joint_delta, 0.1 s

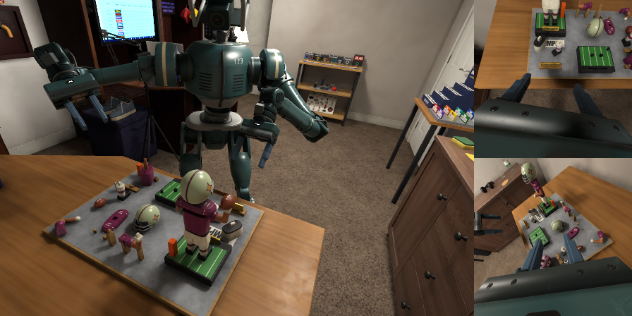R joints 15 78 8 107 -74 67 -12, 475 -360 1047, 59 54 -60, 55 -81 -18, 40. L joints 50 28 -46 118 -136 86 17, 495 47 935, 54 -40 -74, -69 -72 -11, 84. Torso joints 327. Base. Camera 1091 -107 1306, -84 17 -51, 15 99 7

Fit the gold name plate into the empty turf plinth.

R684459343465453516488500 L491471487445469480519500
